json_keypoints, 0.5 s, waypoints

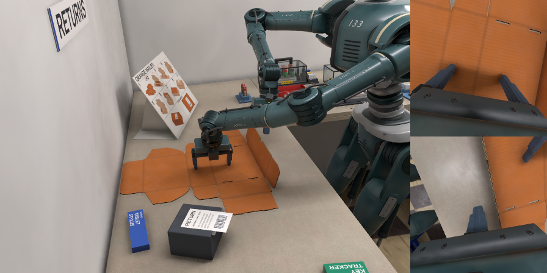R 359 -77 73, 12 17 -98, 99 -1 12, 0. L 574 18 18, 0 -42 -91, -100 -1 0, 104. Base. Camera 674 1203 681, -6 -90 -43, -99 11 -8
{"right": {"points": [344.6, -97.9, 190.0, 349.5, -77.1, 71.5, 369.3, -77.4, 73.9]}, "left": {"points": [573.6, 68.9, 126.6, 512.3, 18.1, 17.6, 635.9, 18.8, 17.8]}, "base": [0.0, 0.0, 0.000]}

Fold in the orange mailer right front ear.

{"right": {"points": [318.5, -155.5, 155.7, 343.2, -155.0, 37.8, 362.6, -154.9, 43.6]}, "left": {"points": [569.5, 67.2, 113.1, 507.8, 17.7, 3.4, 632.8, 17.8, 4.2]}, "base": [-0.4, 0.1, 0.000]}
